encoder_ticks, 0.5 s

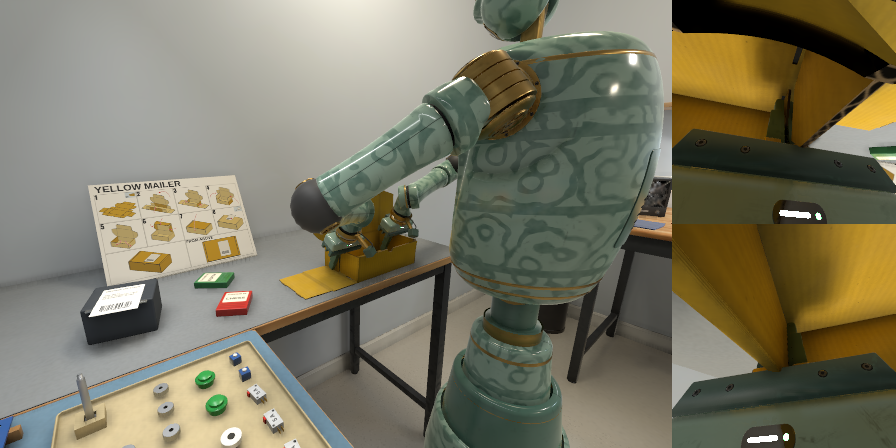R joints 63 29 -99 108 61 -99 134, 420 -113 22, 42 -10 -90, 23 97 0, 10. L joints 55 36 -87 106 48 -78 89, 459 119 22, 48 -12 -87, 23 97 0, 2. Torso joints 418. Base. Camera -108 780 374, 62 -74 -25, -77 -64 -1
2770,2376,916,3281,2744,923,3571,10,2669,2460,1060,3255,2598,1160,3063,2,418,0,0,2048

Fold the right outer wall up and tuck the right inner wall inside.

2752,2366,903,3255,2698,941,3572,9,2665,2463,1060,3257,2582,1168,3066,0,416,0,0,2048
